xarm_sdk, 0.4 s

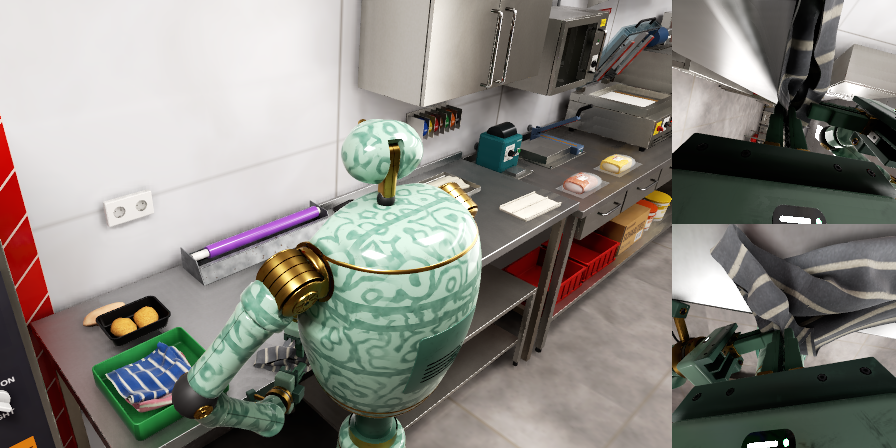R 254 32 56, 0 1 -100, 40 -92 -1, 4. L 236 47 14, 44 -89 -9, 3 -8 100, 4. Base. Camera -669 768 1105, 64 -59 -48, -67 -75 3
right.set_servo_cartesian([254.2, 32.4, 56.0, -179.6, -0.1, 23.7])
right.set_gripper_position(30)
left.set_servo_cartesian([236.2, 46.6, 13.6, 95.1, -0.4, 26.5])
left.set_gripper_position(33)
base.move(0.0, 0.0, 0.0)

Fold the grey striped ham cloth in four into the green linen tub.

right.set_servo_cartesian([254.2, 32.6, 55.8, -179.6, -0.1, 23.5])
right.set_gripper_position(49)
left.set_servo_cartesian([234.0, 50.6, 13.6, 95.1, -0.3, 26.5])
left.set_gripper_position(131)
